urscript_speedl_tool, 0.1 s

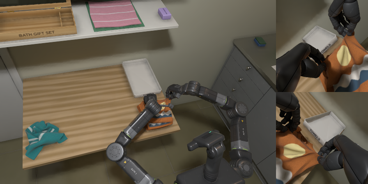R 314 1124 888, -9 100 -2, -61 -4 79, 0, tips 16 44 122, 20 59 126, 4 58 125, -13 53 122, -28 55 109. L 196 1127 824, 7 98 19, 3 18 -98, 0, tips 16 -48 121, 21 -61 126, 4 -58 126, -13 -53 122, -28 -55 109. Base. Camera 1244, 7 77 63, 100 -9 0

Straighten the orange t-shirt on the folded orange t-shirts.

speedl(in_tool([0.016, -0.015, -0.017, 0.00, 0.00, 0.00]), a=5) # right
rq_move(255) # right
set_thumb([0.000, 0.000, 0.000]) # right
set_index([0.000, 0.000, 0.000]) # right
set_middle([0.000, 0.000, 0.000]) # right
set_ring([0.000, 0.000, 0.000]) # right
set_little([0.000, 0.000, 0.000]) # right
speedl(in_tool([0.013, 0.010, -0.018, 0.00, 0.00, 0.00]), a=5) # left
rq_move(255) # left
set_thumb([0.000, 0.000, 0.000]) # left
set_index([0.000, 0.000, 0.000]) # left
set_middle([0.000, 0.000, 0.000]) # left
set_ring([0.000, 0.000, 0.000]) # left
set_little([0.000, 0.000, 0.000]) # left
set_base([0.000, 0.000, 0.00])
